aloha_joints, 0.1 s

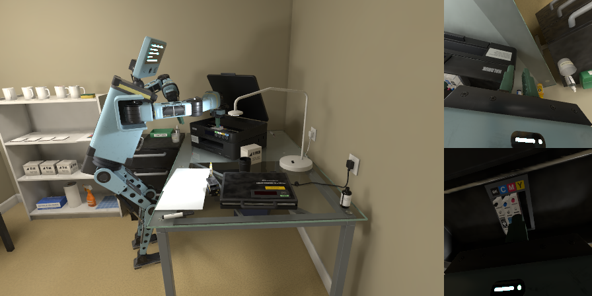R joints 116 2 -84 52 86 -93 27, 623 -23 180, 0 1 -100, 38 -93 -1, 0. L joints 140 31 -107 134 86 -83 123, 393 128 204, 28 12 -95, -38 93 1, 19. Torso joints 396. Base. Camera 19 -1606 621, 35 87 -34, 92 -38 -3
[2.447, 0.544, -1.869, 2.331, 1.494, -1.455, 2.146, 0.17, 2.028, 0.042, -1.469, 0.899, 1.494, -1.632, 0.465, 0.00, 0.396, 0.000, 0.000, 0.000]

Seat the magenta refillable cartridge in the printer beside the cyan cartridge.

[2.448, 0.544, -1.868, 2.330, 1.495, -1.456, 2.145, 0.17, 2.028, 0.042, -1.467, 0.896, 1.496, -1.638, 0.463, 0.00, 0.395, 0.000, 0.000, 0.000]
